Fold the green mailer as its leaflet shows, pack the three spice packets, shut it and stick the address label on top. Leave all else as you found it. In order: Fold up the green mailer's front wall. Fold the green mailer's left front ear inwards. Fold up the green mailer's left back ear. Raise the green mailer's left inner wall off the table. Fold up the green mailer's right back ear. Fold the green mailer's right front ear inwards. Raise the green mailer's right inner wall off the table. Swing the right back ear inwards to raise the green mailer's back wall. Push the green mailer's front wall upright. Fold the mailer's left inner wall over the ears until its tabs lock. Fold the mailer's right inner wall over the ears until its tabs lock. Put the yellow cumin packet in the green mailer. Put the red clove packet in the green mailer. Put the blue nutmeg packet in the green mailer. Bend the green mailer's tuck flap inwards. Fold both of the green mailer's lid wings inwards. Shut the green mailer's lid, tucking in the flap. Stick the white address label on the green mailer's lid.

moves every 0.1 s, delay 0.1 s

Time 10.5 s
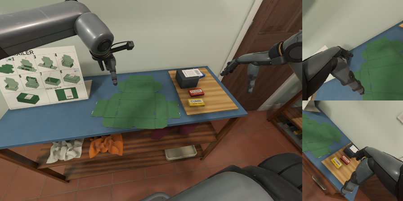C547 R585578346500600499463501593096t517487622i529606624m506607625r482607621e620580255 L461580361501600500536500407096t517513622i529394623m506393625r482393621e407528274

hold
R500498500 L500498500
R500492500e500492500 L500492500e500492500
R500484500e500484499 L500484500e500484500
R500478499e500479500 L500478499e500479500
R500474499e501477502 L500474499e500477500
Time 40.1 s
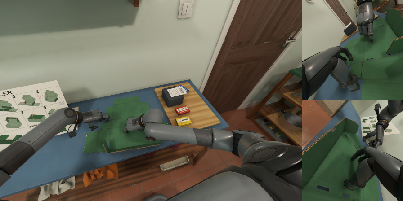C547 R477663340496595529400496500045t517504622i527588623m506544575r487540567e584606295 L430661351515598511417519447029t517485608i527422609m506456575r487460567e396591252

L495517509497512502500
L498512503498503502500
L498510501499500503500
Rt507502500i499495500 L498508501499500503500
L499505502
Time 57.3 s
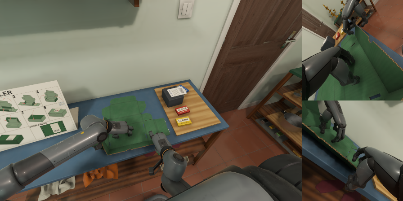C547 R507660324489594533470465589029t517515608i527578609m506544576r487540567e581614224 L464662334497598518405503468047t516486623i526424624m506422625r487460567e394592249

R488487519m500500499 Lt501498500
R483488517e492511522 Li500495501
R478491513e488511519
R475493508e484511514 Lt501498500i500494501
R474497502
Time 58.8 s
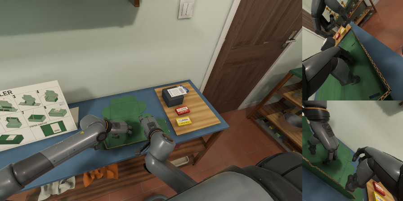C547 R495642332489594533470465589029t517515608i527578609m506544575r487540567e574621237 L464662334497598518405503468046t517485623i526423625m506422625r487460567e395592249

hold
Li501492501
hold
R500501503
R500502504 Lt501499499
R500502504 Li501491500
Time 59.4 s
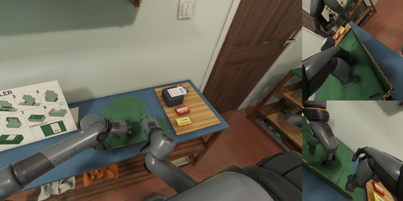C547 R495642332489594533470465589029t517515608i527578609m506544575r487540567e574622238 L464662334497598518405503468046t517484624i526423625m506422625r487460567e395592249

hold
Li501490500
hold
R501502506499496500500 Lt501500500
R504506515498487499500 L500513498499500501500
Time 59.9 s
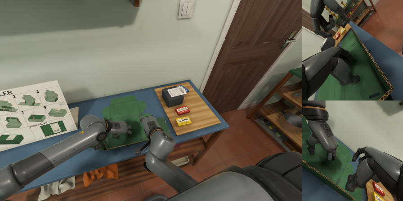C547 R495643333489594532468466588029t517515608i527578609m506544575r487540567e575622239 L464662334497598518405503468046t517484623i526422624m506422625r487460567e395592249

R507508523497479498500 L500513499500500500500
R508508527497476497500e542484553 Lt501501501i501491501
R507508527497476497500e542477557 L500513499
R506510527497476497500e538470558
R505513526497476497500e532463558
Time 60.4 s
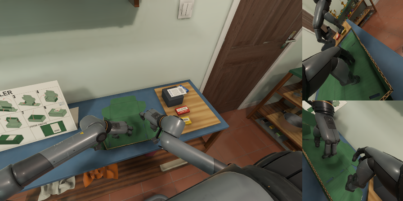C547 R498647345482596522432472568029t517515608i527578609m506544575r487540567e595612266 L464662334497598519405504468047t517485623i526421625m506422625r487460567e394592248

R505516526497476497500
R506519526497476498500 Li501493501
R505522525496477498500 Li501493500
R505524524496478497500
R507524524497481497500 Li501493500
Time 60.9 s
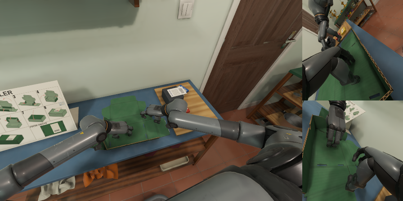C547 R501658356481598508408479534029t517515608i527578609m506544575r487540567e601588297 L464662334497598519405504468047t517485624i527420625m506422625r487460567e394592248

R507523523498483497500
R503519516498486498500
R499513507498492499500 Lt502501500i500495500
R500510501498497498500
R500508501499500497500
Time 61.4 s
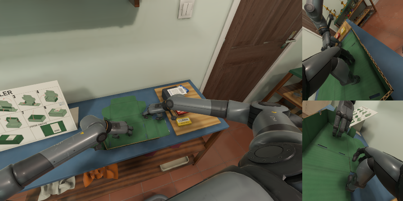C547 R503666363484599502403483516029t517515608i527578609m506544575r487540567e593584308 L464662334497598519405504468048t517485623i527420624m506422625r487460567e394592248

R499507502 Lt502500501
R499506501499500499500 Li500496501
hold
hold
hold
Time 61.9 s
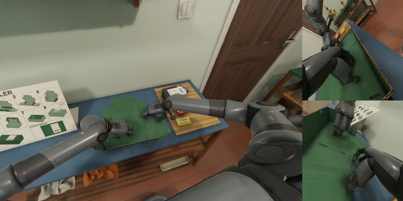C547 R503667363486599502402486516029t518515608i527578609m506544575r487540567e593584309 L464662334497598519405503468048t517485624i526421625m506422625r487460567e394592249

R490505510500496500500
R481504518500492500500t499499500 Li500496500
R481504514499494501500 Li500497500
R488501505t499500500 Lt502499500
R496497500500500503500
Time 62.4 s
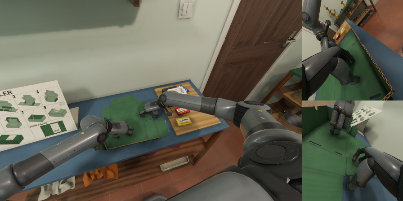C547 R497668367486599500401486509030t517514608i527578609m506544575r487540567e585587312 L464662334497598519405503468048t517485624i527420625m506422625r487460567e395592248

R498493500501500507500
R498489500501500511500t501501500 Li500498501
R496486500501500514500
R493485500501500511500t502502499e507503493
R489484499500500507500e504497499 Lt502498500
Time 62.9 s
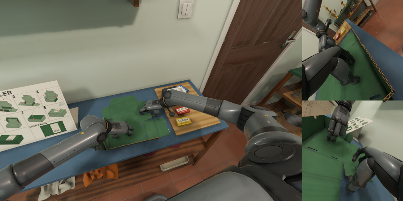C547 R495661367469595503405468508031t516514609i527578609m506544575r487540567e589589308 L464662334497598519405504468048t517487624i526422625m506422625r487460567e394592248

R484484498499500502500 Lt502497500
R483488498499500498500 L497514498
R500499502499500494500t502502499 Lt502496500
R519512506499500492500
R522526508499500491500t501500500
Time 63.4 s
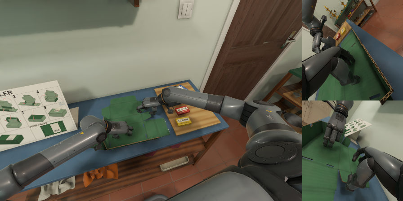C547 R496657367474597502404474508028t518517607i527578609m506544575r487540567e591584310 L464662334498598519405504468048t517485623i527420625m506422625r487460567e395592248

R513535505499500491500t499499500 Li500499500
R504525503
R501510502 L498514499t503497500
Rt499499500 Li500499500
hold
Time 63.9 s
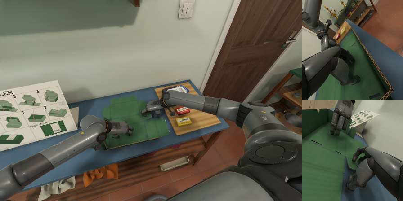C547 R500666368482598502402482508029t517516608i527578609m506544575r487540567e588587311 L464662334497598519405504468048t517485623i527420625m506422625r487460567e394592249

R499501502 Li500501500
R491502500
R482501498
R481497497
R483492498
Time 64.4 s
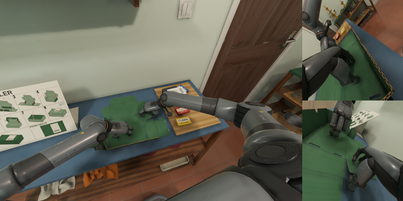C547 R494666367482598502402482508029t517515608i527578609m506544575r487540567e586587311 L464662334497598519405504468048t517486623i527421625m506422625r487460567e394592249

R485487499e498491507
R485483499 Li500501500
R482483498
R479487497 Lt503495500
R477493496
